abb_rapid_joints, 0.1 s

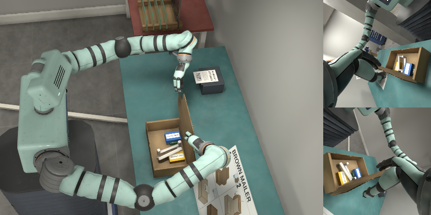R joints 75 38 -30 56 153 -121 -50, 575 -132 246, 10 35 -93, -51 82 26, 75, tips 12 -4 105, 18 83 106, 3 83 105. L joints 79 42 -38 54 160 -120 -53, 577 143 263, 10 -35 -93, 52 82 -26, 22, tips 13 -22 105, 18 -56 106, 3 -56 105. Torso joints 243. Base. Camera 292 -852 1563, 12 57 -81, 99 -17 3
T_ROB_R: MoveAbsJ [74.8,38.3,-30.3,55.7,153.2,-120.9,-49.8], vmax, fine, tool0;
T_ROB_R: g_MoveTo 74.6;
T_ROB_R: Set_thumb [12.4,-4.4,104.5];
T_ROB_R: Set_index [17.6,82.9,105.5];
T_ROB_R: Set_middle [3.1,82.7,105.4];
T_ROB_L: MoveAbsJ [79.0,42.0,-37.9,53.7,159.9,-119.6,-52.6], vmax, fine, tool0;
T_ROB_L: g_MoveTo 21.8;
T_ROB_L: Set_thumb [12.9,-22.0,105.0];
T_ROB_L: Set_index [17.8,-56.4,105.5];
T_ROB_L: Set_middle [3.3,-56.3,105.2];
Set_torso [242.6];
Set_base [0.0,0.0,0.0];

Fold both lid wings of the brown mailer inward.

T_ROB_R: Set_thumb [12.5,-4.4,104.6];
T_ROB_R: Set_index [17.6,82.9,105.6];
T_ROB_R: Set_middle [3.1,82.9,105.4];
T_ROB_L: MoveAbsJ [76.9,38.7,-34.1,55.0,154.7,-118.6,-51.4], vmax, fine, tool0;
T_ROB_L: g_MoveTo 43.3;
T_ROB_L: Set_thumb [12.9,-9.0,105.0];
T_ROB_L: Set_index [17.8,-69.4,105.5];
T_ROB_L: Set_middle [3.3,-70.3,105.2];
Set_base [0.0,-0.1,0.0];
